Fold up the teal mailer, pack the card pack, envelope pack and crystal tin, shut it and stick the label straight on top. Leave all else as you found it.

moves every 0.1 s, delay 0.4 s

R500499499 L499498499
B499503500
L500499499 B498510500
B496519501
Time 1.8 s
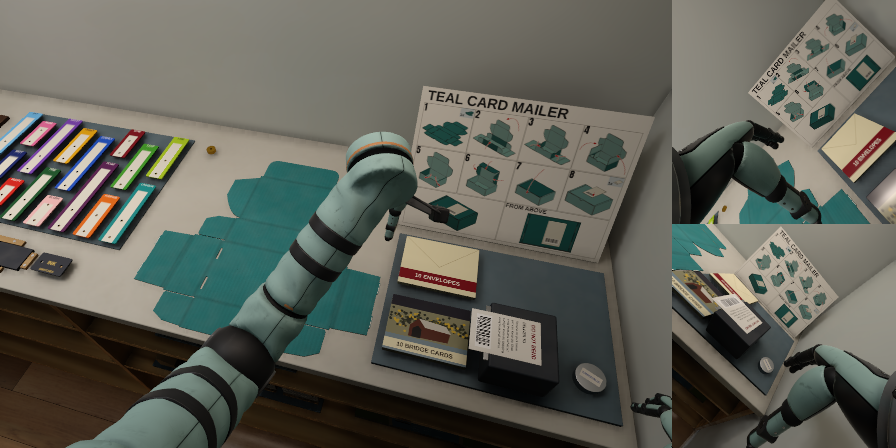C551 R589648279500600500528500596081t513490603i518589604m503590605e562650205 L516630361500600500471500404081t513510603i518411604m503411605e463626299

B493529501
B491538501
B490546501
B488553502
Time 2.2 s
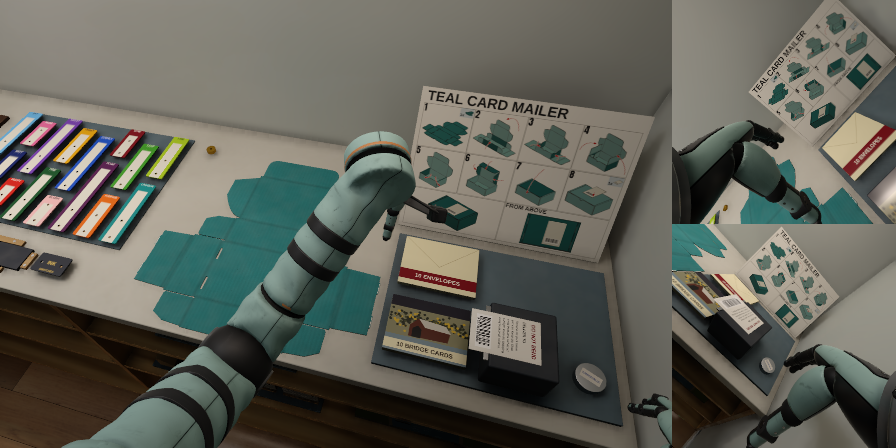C551 R586648280499600500528500596081t513490603i518589604m503590605e557650206 L513630362499600500471500404081t513510603i518411604m503411605e458626299

B487558502
R499498499 B486561502
B486564502
B486565502
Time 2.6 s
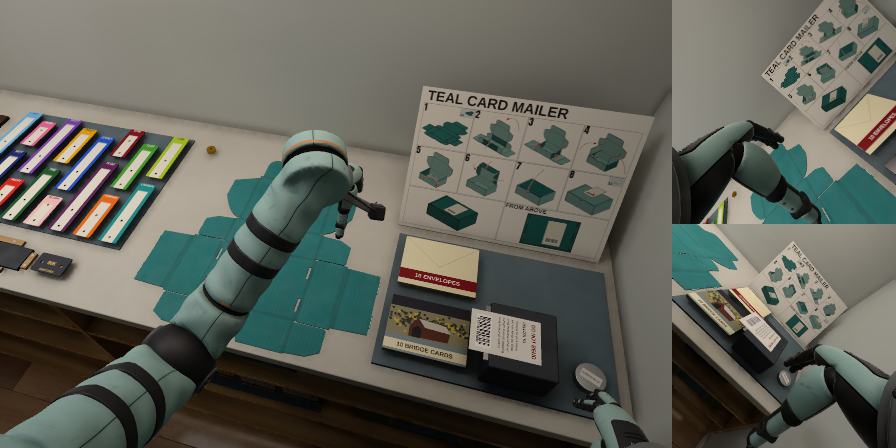C551 R564648281500600500528500596081t513490603i518589604m503590605e537650207 L491630363500600500472500404081t513510603i518411604m503411605e437626300

B485564502
B486561502
B487557502
B488552502
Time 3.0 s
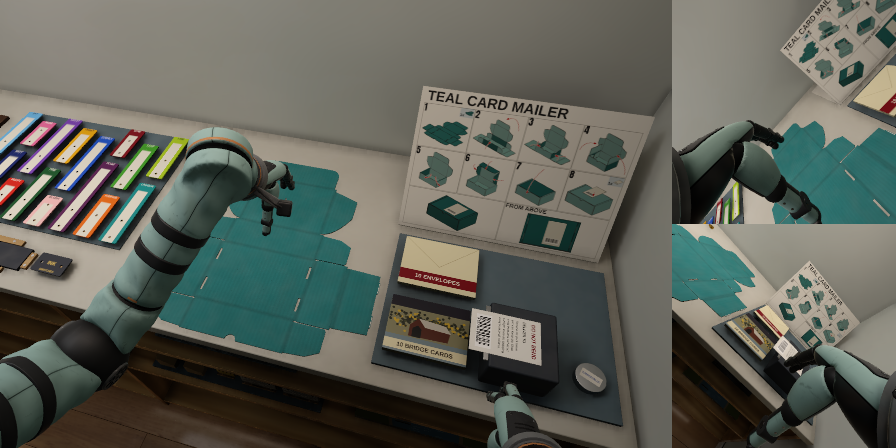C551 R535648284500600500527500596081t513490603i518589604m503590605e508650210 L461630365500600500473500404081t513510603i518411604m503411605e408626302

B490546501
R503500499 B492538501
B494529501
B495520501
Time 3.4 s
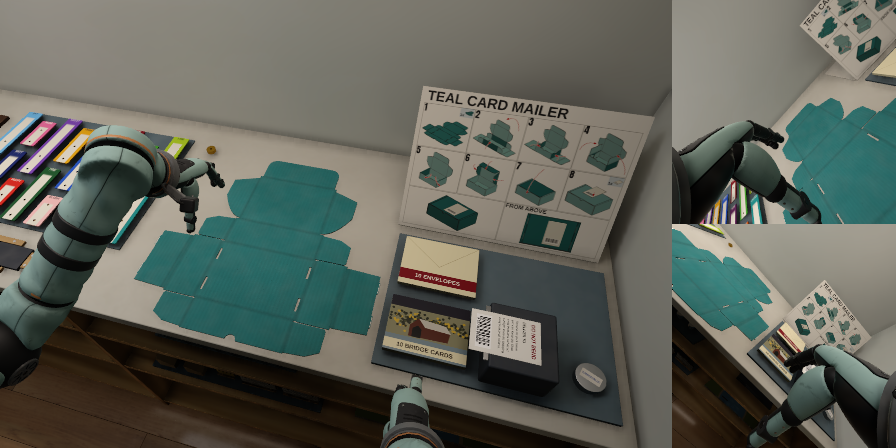C551 R510647286500600500527500596081t513490603i518589604m503590605e488650211 L436630366500600500473500404081t513510603i518411604m503411605e387626302

B497510500
hold
hold
hold
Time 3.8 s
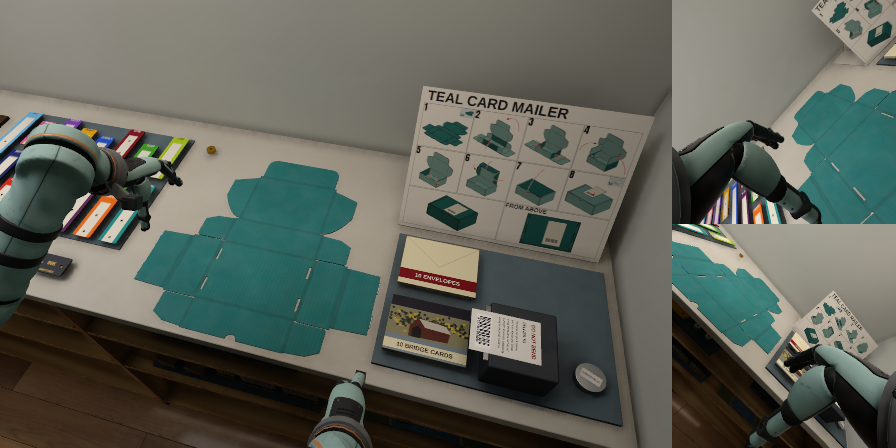C551 R493647287500600500527500596081t513490603i518589604m503590605e468650212 L419630368500600500473500404081t513510603i518411604m503411605e367626303

hold
hold
hold
hold
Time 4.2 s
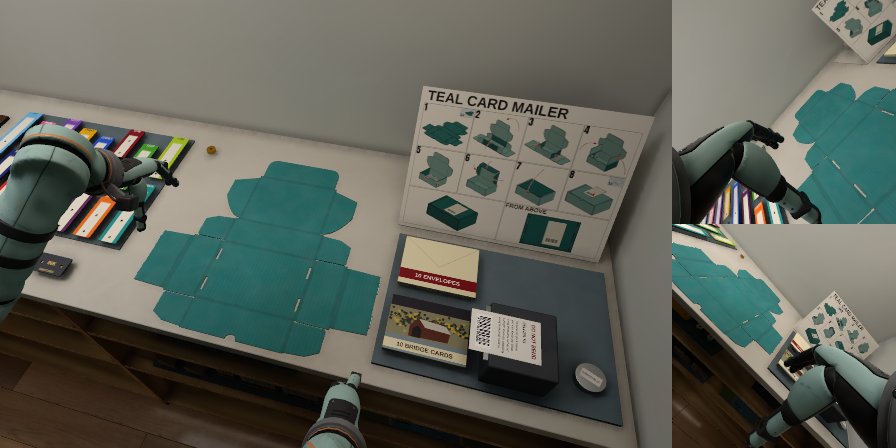C551 R494648287500600500527500596081t513490603i518589604m503590605e467650212 L419630367500600500473500404081t513510603i518411604m503411605e367626303

hold
R501499501 L500499500500500499500m500501500
R502497510501500503500t500506501i500494501m500494500e511500509 L495501508499500494500t500494501i500506501m500506500e486498504
R502496522502500506500t500511501i500489501m500488500e524500516 L488505517499501487500t500489501i500511501m500512500e477498505
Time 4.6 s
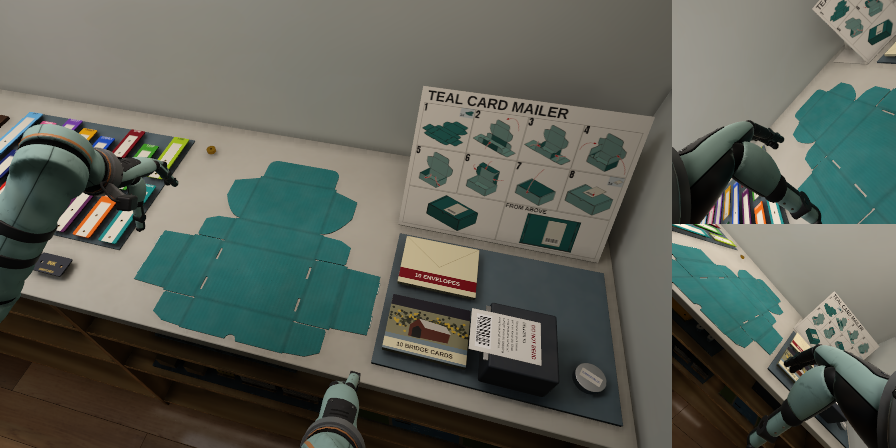C551 R493647287500600500527500596081t513490603i518589604m503590605e467650212 L419630367500600500473500404081t513510603i518411604m503411605e367626303

R504494540504499509500t500511501i500488501m500488500e543497525 L479509530498501478500t500488501i500512501m500512500
R506492554505499512500t500512500i500489500m500488500e558491531 L472513542497501470500t500488500i500511500m500512500
R508491559506500514500t500511500i500489500m500488500e548487536 L470514546497501467500t500489500i500511500m500512500
R509491560507500514500t500512500i500490500m500488500 L470513543498501469500t500488500i500511500m500512500
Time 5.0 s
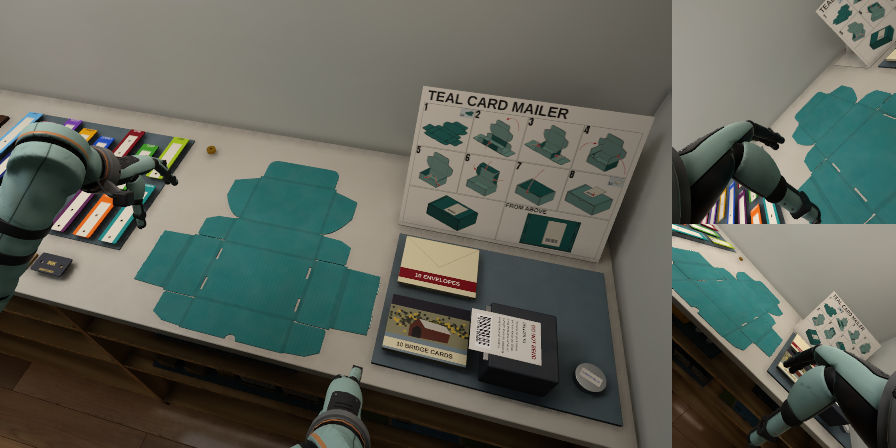C551 R494647292495600501526500596076t513495604i518583606m503584605e473650216 L417631371510600498473501404075t513505604i518417606m503416605e361625305

R508491560507499514500t500512500i500489500m500488500 L477509532499500476500t500488500i500511500m500512500
R507491560507499514500t500511500i500488500m500488500 L485505519500499484500t500489500i500512500m500512500
R508491559507500514500t500510500i500487500m500488500 L493501508501499492500t500490500i500513500m500512500
R508492559507500514500t500510500i500493500 Lt500490500i500507500m500508500
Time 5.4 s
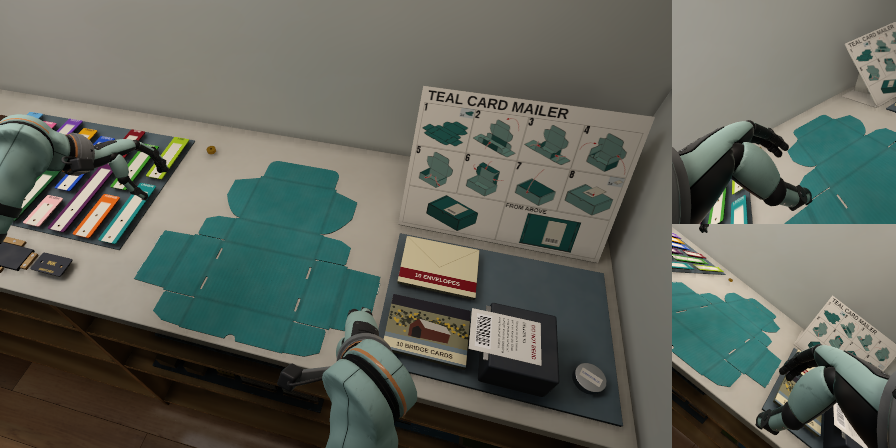C551 R498644318476597509526498597047t513509605i518569606m503569605e492645232 L407637391552585490472506404047t513491605i518432606m503432605e352623307

R508492559507500514500t500509500i500493500m500494500e500474545 Lt500491500i500507500m500506500
R507492558507500513500t500504500m500496500 Lt500496500
R505493549506501511500i500498500m500499500 L500499499i500503499
R504494537505501508500t500506498i500495498m500497499 Lt500498500
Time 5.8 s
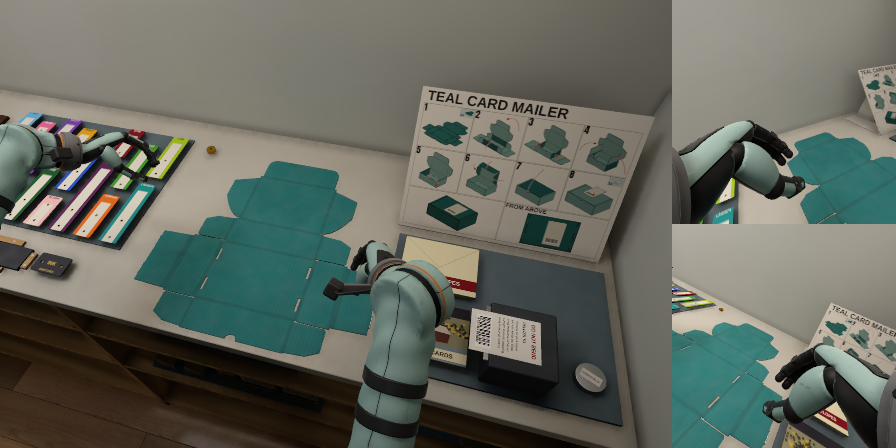C551 R501641345455588516525495597021t513521605i518555606m503555606e496636252 L404638396564576490474510404020t513478605i518445606m503446605e352621308

R502496519504501504500t500502500i500499500m500499500
Rt500501500
hold
Ri500501500
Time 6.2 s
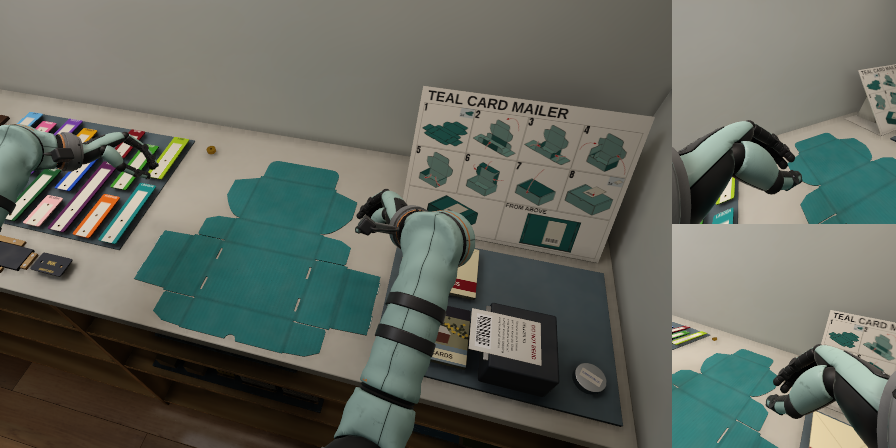C551 R504639368440577522525492596012t513527604i518551605m503551605e498622269 L404639396564576491474510404012t513474605i518450605m503449605e352622308

hold
R500499500
L500498499
hold
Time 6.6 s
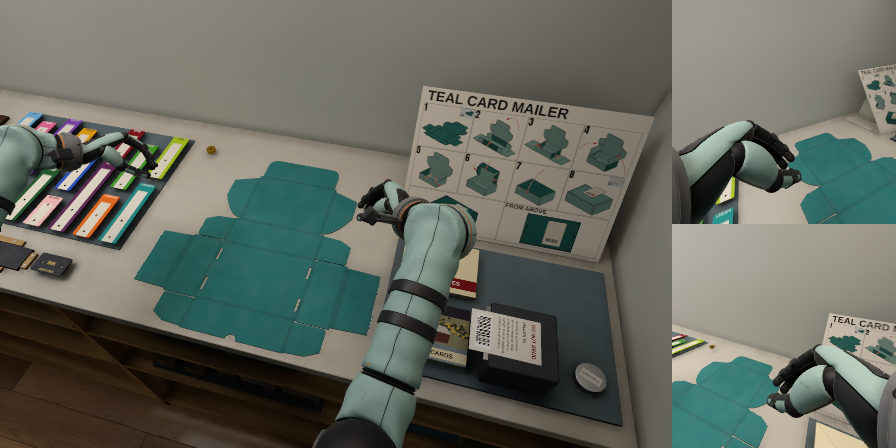C551 R504638369440576524526490596010t513528604i518551606m503551606e498622269 L404638396564576491474510404010t513472605i518449605m503449605e352622308

hold
hold
R500502499e502501501 L499502498e500501502
R500509499e505508501 L499508498499500500500e497508503
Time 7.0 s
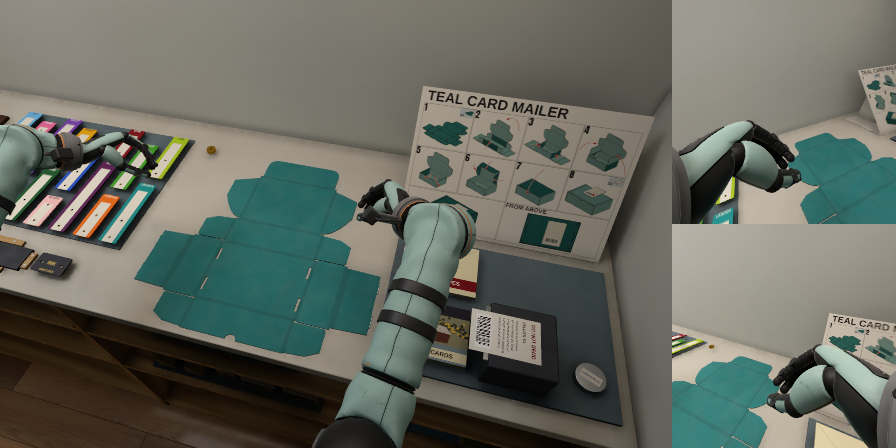C551 R504638369440576524526490596011t513528604i518551606m503551606e498622270 L404638396564576491474510404010t513472605i518449605m503449605e352622308

R500516499e506517500 L500515499e496516504
R500521499e507522500 L500521500e495521503
R500524499e507523499 L500525500e495522503
R500522499500500500500e506522500 L500522499e496522502
R500519499e505521501 L500519498e496521503
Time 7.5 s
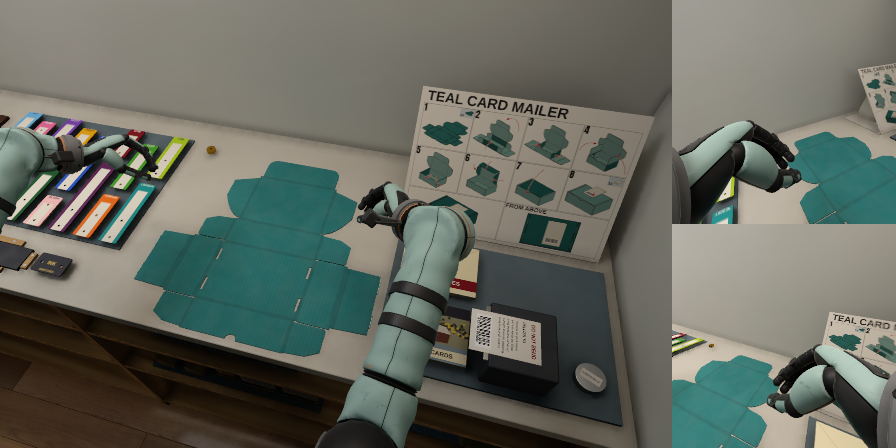C551 R504642369440576524526490596011t513528604i518551606m503551606e499626269 L404642396564576490474509404010t513472605i518449605m503449605e350625308

R499517498e505521501 L499516498e496520503
R499517498e505521501 L500516499e497520503
R500517499e505521502 L500518499e497520504
R500517499500500501500e505521502 L500518499e496521504
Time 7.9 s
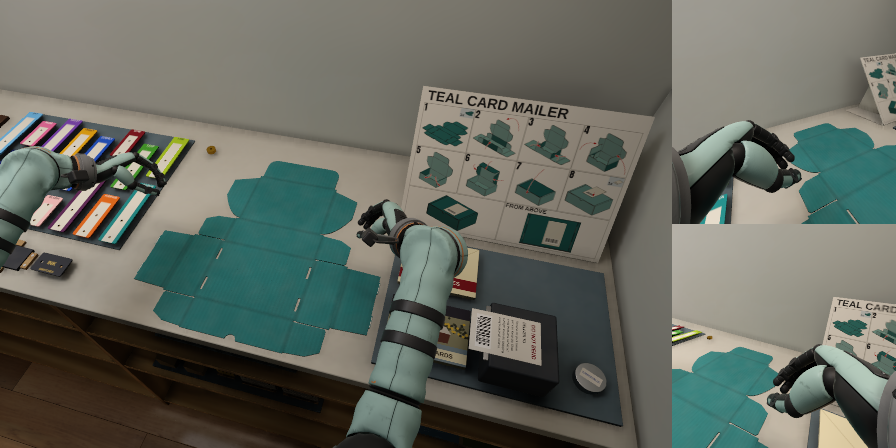C551 R504653369440576524526491596011t513528604i518551606m503551606e502637268 L404653396564576490474509404010t513472605i518449605m503449605e348636309

R500517499e506521501 L500517499e496521504
R500516499500500500500e506521501 L500516499e496521504
R500517499e507521501 L499517499e495520504
R500517499e508521500 L499516498e494520504
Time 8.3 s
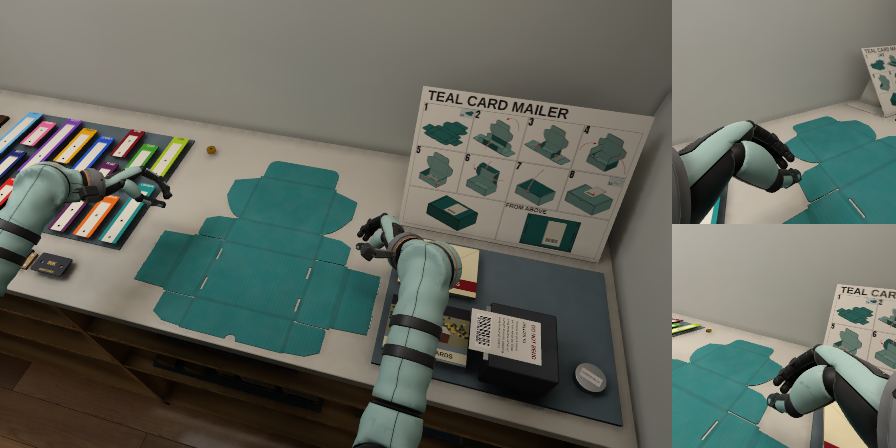C551 R504662369440576524526491596011t513528604i518551606m503551606e504647268 L404662396564576490474509404010t513472605i518449605m503449605e346646310

R499516498e509521500 L500515498e493520505
R500512498e511520500 L500512499e491518506
Re512514501 L500506499e491513506
L500499498e494504504
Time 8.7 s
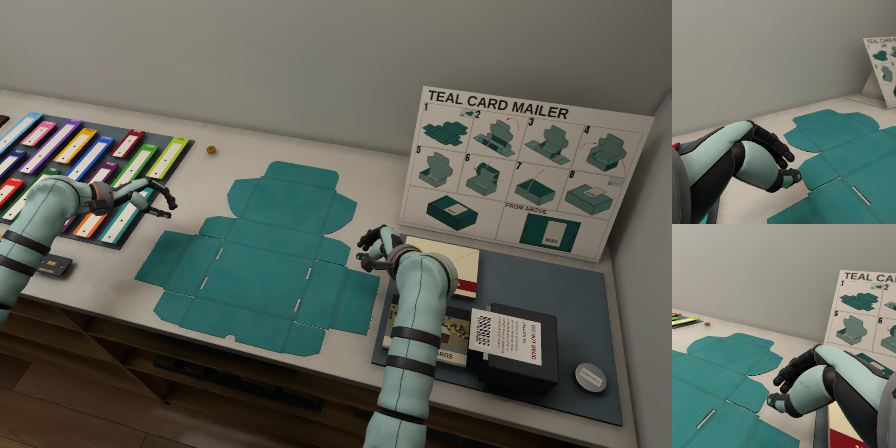C551 R504669369440576523526491596011t513528604i518551606m503551606e506654267 L404669396564576490474509404010t513472605i518449605m503449605e344653311

R500497498501500500500 Le498498502
hold
hold
hold
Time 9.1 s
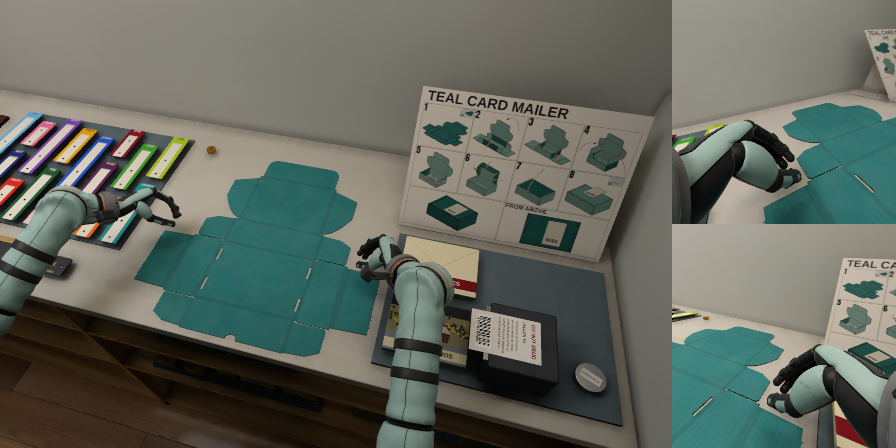C551 R504675369440576523526491596011t513528604i518551606m503551606e512664266 L404675396564576490474509404010t513472605i518449605m503449605e339661313

L500500500
Le491490504
Le482482507
L499498498501500500500e481480507
